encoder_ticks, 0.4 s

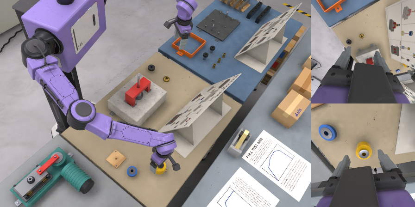R joints 74 29 86 49 -68 -85 -115, 631 -276 54, 0 0 -100, 33 94 0, 86. L joints 132 53 47 108 84 91 -124, 484 260 282, 0 0 -100, 64 -77 0, 70. Torso joints 834. Base. Camera 716 -770 1237, -16 54 -82, 91 40 8
2885,2383,3024,2611,1269,1084,737,86,3545,2650,2583,3277,3001,3080,643,70,834,0,0,2048

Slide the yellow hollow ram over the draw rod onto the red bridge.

2861,2346,3023,2548,1263,1111,625,86,3545,2650,2583,3277,3001,3080,643,70,834,0,0,2048
